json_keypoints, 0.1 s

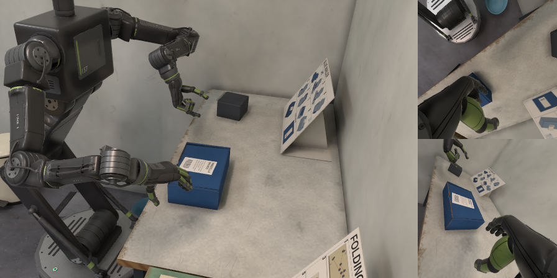R 507 -310 923, 17 22 -96, 52 81 27, 71, tips 15 4 124, 21 89 125, 4 90 126, -13 90 122, -28 92 108. L 447 130 972, 93 11 -34, 33 15 93, 40, tips 15 -9 124, 15 -85 126, 7 -43 74, -10 -40 66, -21 -39 59. Base. Camera 849 -1096 1614, -25 82 -52, 95 31 4
{"right": {"points": [486.9, -335.9, 1038.4, 483.4, -346.7, 910.7, 530.5, -273.4, 935.2], "thumb": [15.3, 3.9, 124.1], "index": [20.9, 89.1, 125.3], "middle": [4.0, 89.7, 125.5], "ring": [-12.5, 89.8, 121.7], "little": [-27.5, 91.7, 108.3]}, "left": {"points": [334.6, 117.2, 1013.0, 456.3, 134.9, 999.9, 436.8, 125.9, 944.0], "thumb": [14.8, -9.1, 124.2], "index": [14.6, -84.5, 125.7], "middle": [6.6, -43.4, 74.4], "ring": [-9.5, -40.3, 65.8], "little": [-21.0, -39.3, 59.2]}, "base": [0.0, 0.0, 0.000]}

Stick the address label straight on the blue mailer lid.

{"done": true}
